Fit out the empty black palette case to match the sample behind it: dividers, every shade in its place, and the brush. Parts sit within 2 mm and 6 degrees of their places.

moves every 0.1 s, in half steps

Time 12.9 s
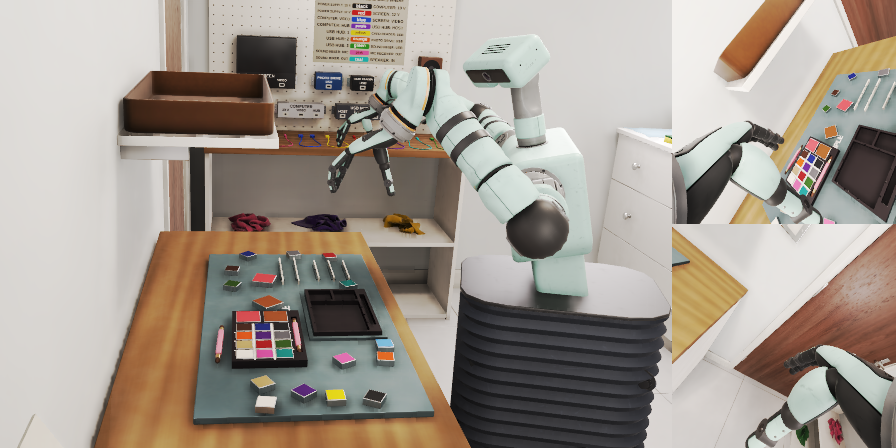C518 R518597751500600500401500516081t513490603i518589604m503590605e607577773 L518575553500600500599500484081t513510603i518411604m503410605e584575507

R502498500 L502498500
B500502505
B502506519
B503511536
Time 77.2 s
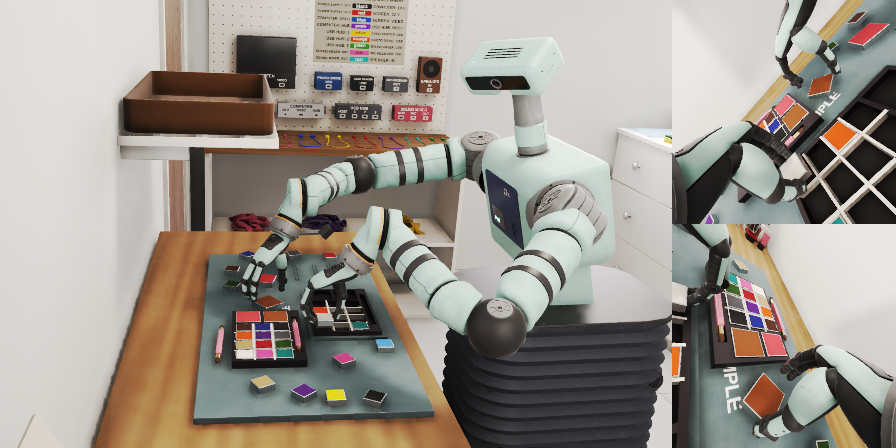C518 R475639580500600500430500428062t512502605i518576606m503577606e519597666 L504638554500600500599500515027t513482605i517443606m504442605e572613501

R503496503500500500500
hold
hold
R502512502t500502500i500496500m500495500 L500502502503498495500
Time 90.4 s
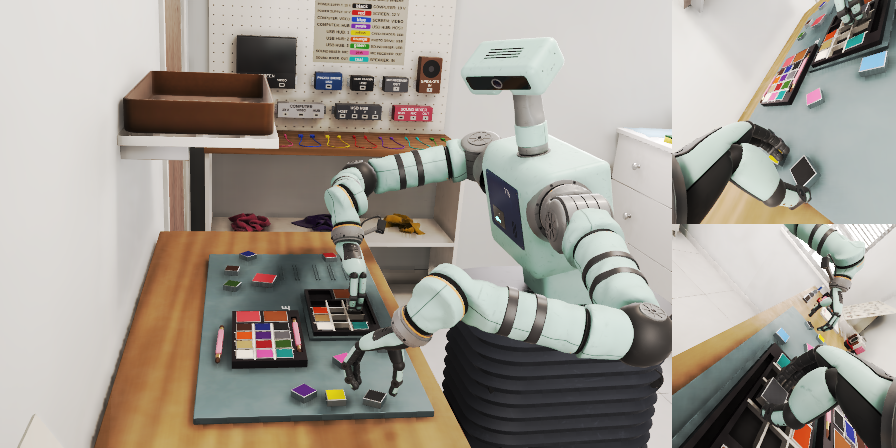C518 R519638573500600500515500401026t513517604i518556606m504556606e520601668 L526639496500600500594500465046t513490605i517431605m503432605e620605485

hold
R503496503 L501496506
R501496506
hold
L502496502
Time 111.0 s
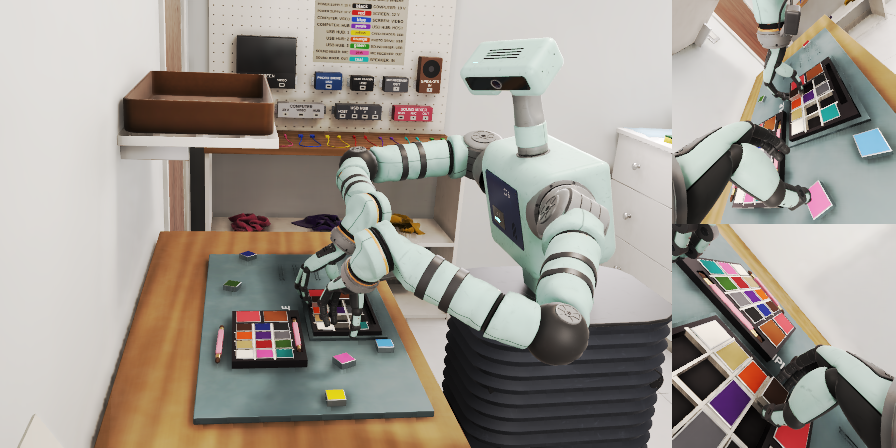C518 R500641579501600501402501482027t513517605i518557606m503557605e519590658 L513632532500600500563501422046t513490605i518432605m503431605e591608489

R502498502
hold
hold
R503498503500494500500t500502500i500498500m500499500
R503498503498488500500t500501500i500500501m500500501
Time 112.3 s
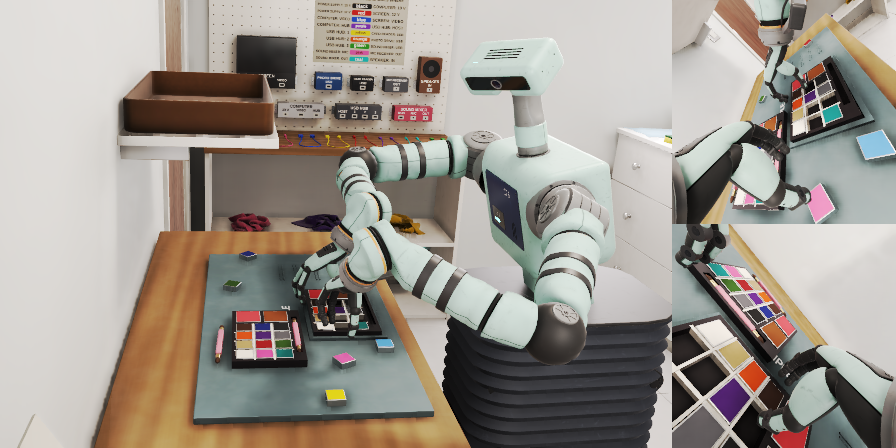C518 R500640579500600501402500479047t513510605i518570605m503568606e519590659 L511632534500600501565501424046t513490605i518432605m503431605e590609490

R492472518500504500500i500498500 L445504567500482500500
R477478538500494500500 L427506588500476500500
R459486564500482500500 L419506597498474500500e405522564
R445492588500474500500 L418504602498474502500
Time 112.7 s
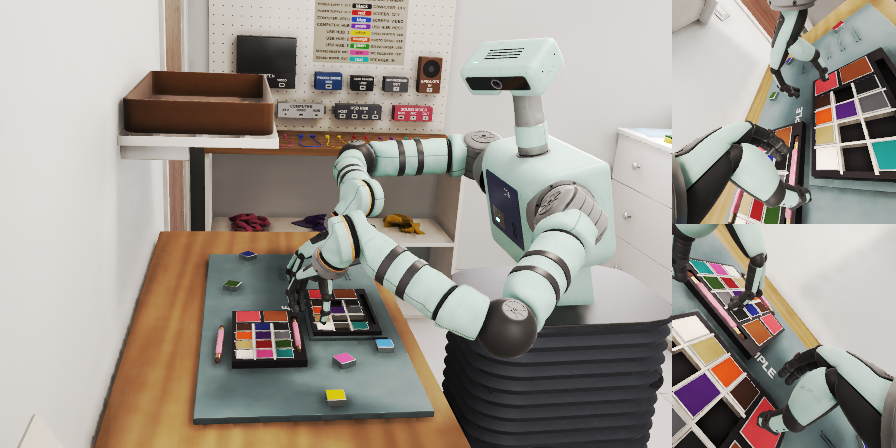C518 R495635587500600502403500475047t513509605i518569605m503569606e518588668 L496634551501600500576499435046t513490605i518432605m503431605e572612500

R439496597500472500500 L418502602500474502500
R439496595498470500500 L419502599500472502500
R439498595498470500500 L421500597501472504500
R439498595500472500500 L419498597501474504500
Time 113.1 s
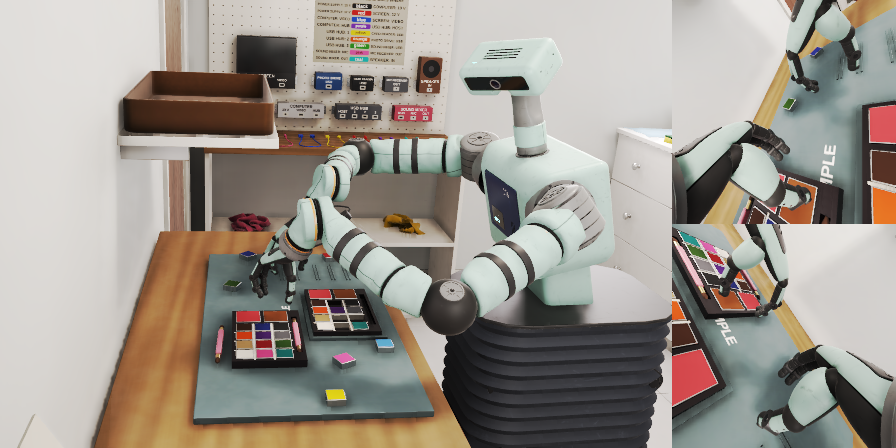C518 R481635608500600501411500453047t513509605i518569605m503569606e520591692 L478635572501600500588499452046t513490605i518432605m503431605e554612518

R439496595500472500500 L419496597499474504500
R436496594500472500500 L422498595498474502500
R436496594500472500500 L430504585500476502500
R440498593500472500500 L444510570501480504500
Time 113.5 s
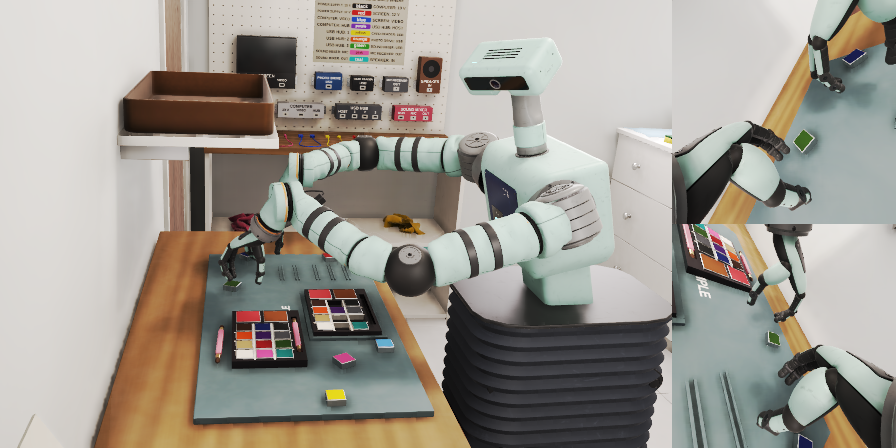C518 R467635629500600500423500436047t513509605i518569605m503569606e525592707 L460636593502600500595498469046t513490605i518432605m503431605e541606543

R450504580500474500500 L462512549499486504500
R459510564500478500500 L476510530499490504500
R471510545500484502500 L488504513
R482508529500490502500
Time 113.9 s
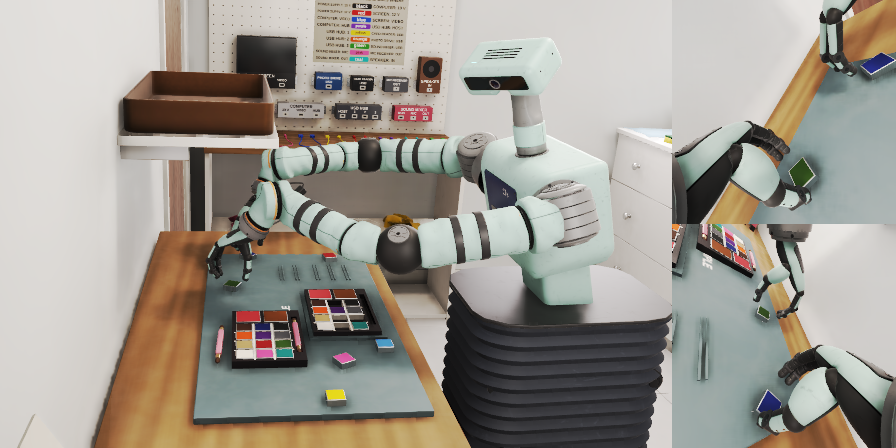C518 R457638645500600500435500424047t513509605i518569605m503569606e527595710 L453639601500600500597500476046t513490605i518432605m503431605e539603555

R492504512
R500500502 L506496499
hold
hold
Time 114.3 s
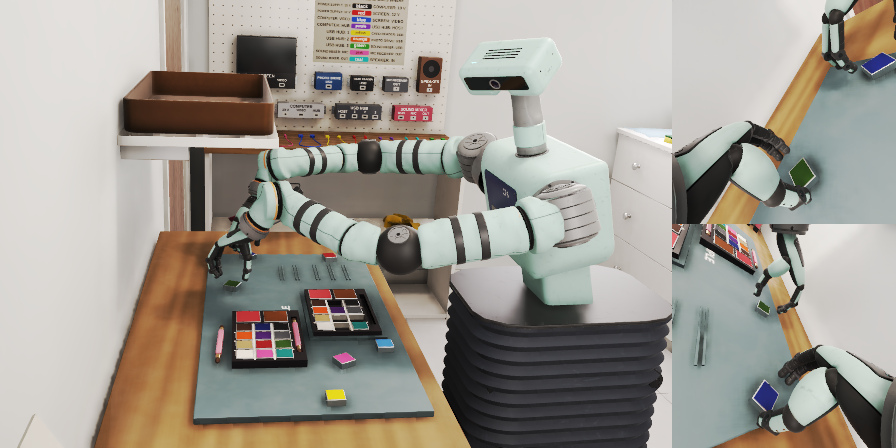C518 R456639646500600500436500423047t513509605i518569605m503569606e527595710 L454639601500600500597500476046t513490605i518432605m503431605e539603555

hold
hold
R503494497 L503496497
R503494495 L503496495
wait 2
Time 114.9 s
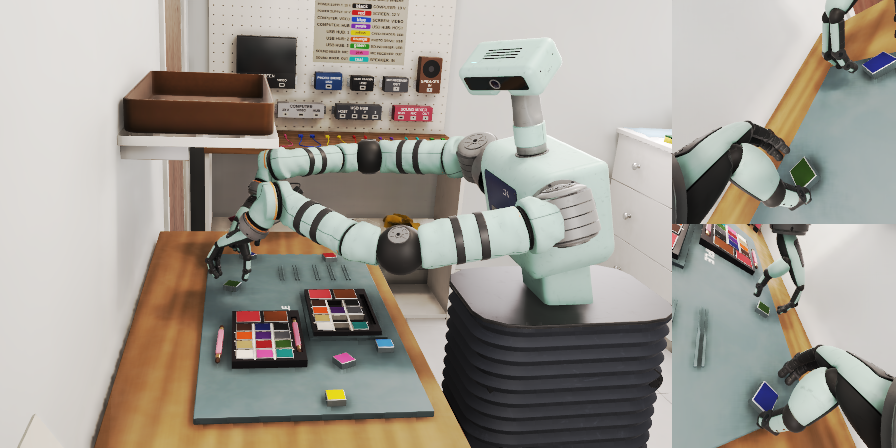C518 R456638646500600500436500423047t513509605i518569605m503569606e527595710 L453639600500600500597500476046t513490605i518432605m503431605e539603555

hold
L506512499t500496500i500505500m500505500
L506526499
L504522499t500495500i500505500m500505500
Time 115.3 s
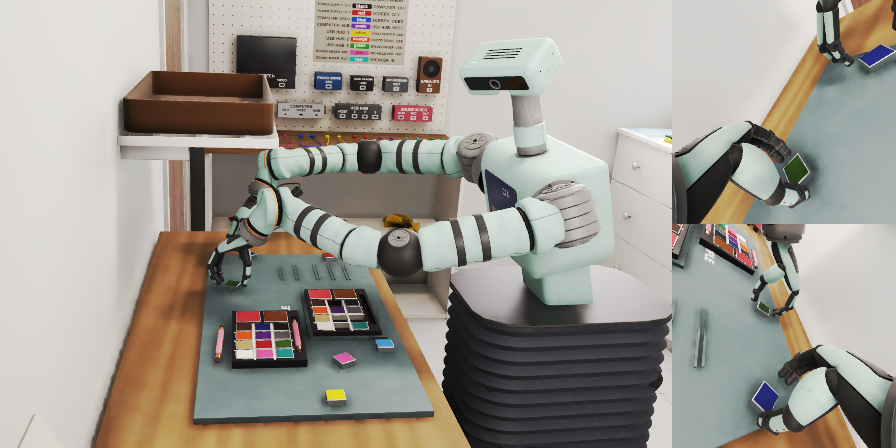C518 R456638646500600500436500423047t513509605i518569605m503569606e527595710 L454643600500600500597500476039t513487605i518436606m503435605e539605555

L503510497t500495500i500506500m500505500
Lt500495500i500506500m500505500
Lt500495500i500506500m500505500
Lt500494500i500506500m500505500
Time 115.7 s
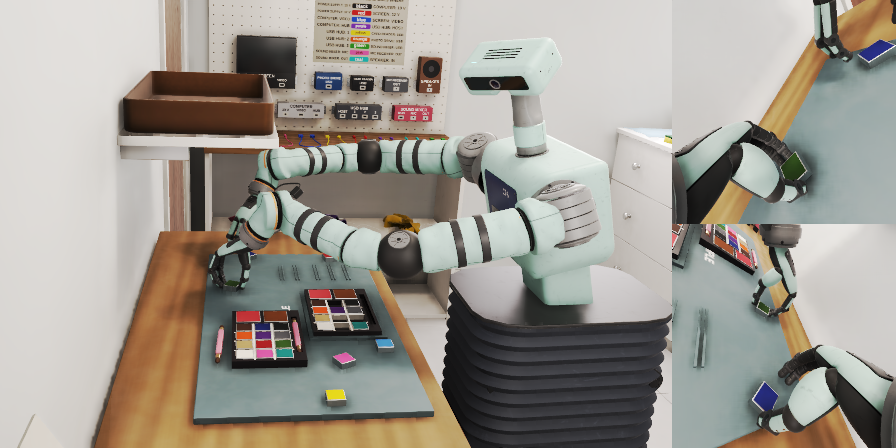C518 R456638646500600500436500423047t513509605i518569605m503569606e527595710 L454644600500600500597500476028t513482605i518442606m503441605e539605555

Lt500498499i500502500m500505500
Lt500496499i500502499m500501499
Lt500493498i500504499m500501499
hold
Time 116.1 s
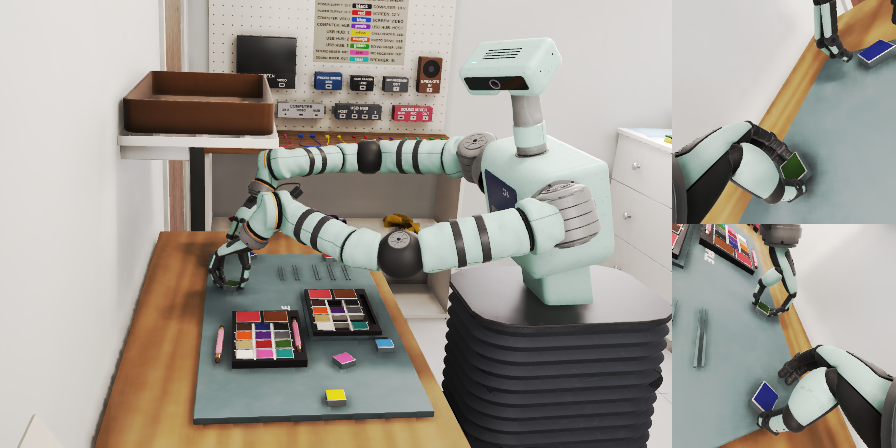C518 R456638646500600500436500423047t513509605i518569605m503569606e527595710 L454644600500600500597500476027t513482605i518443606m503442605e539605555

L504494499
L504478499t500494499
L507464496
L522460489500496500500
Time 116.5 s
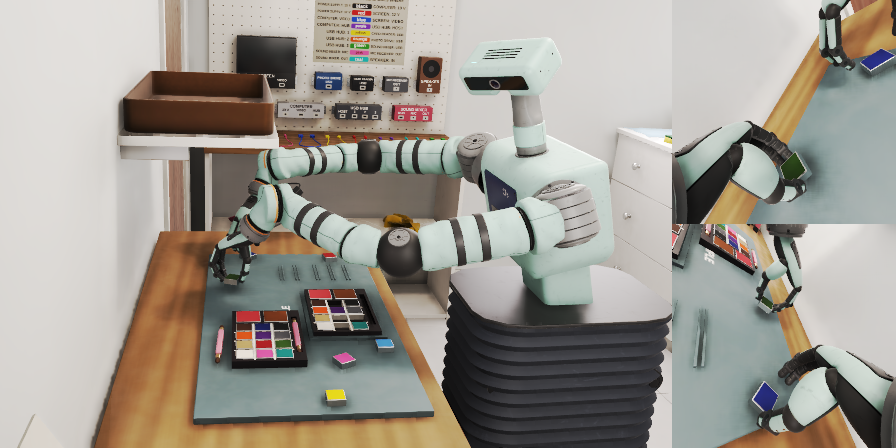C518 R456638646500600500436500423047t513509605i518569605m503569606e527595710 L454639600499600500597500477027t513481604i518443606m503442605e539604554

L542466478502492500500
L575480461502488500500
L603492445500484498500
L613496438500482498500
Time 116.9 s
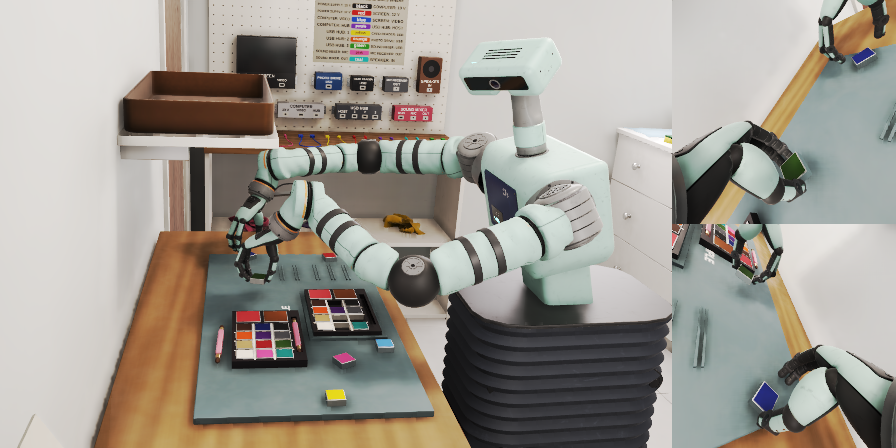C518 R456638646500600500436500423047t513509605i518569605m503569606e527595710 L472635591499600500599501487027t513481604i518443606m503442605e544611538

L615496438500480498500
L616498440499480496500
L616500440499482496500
L616500440499482496500
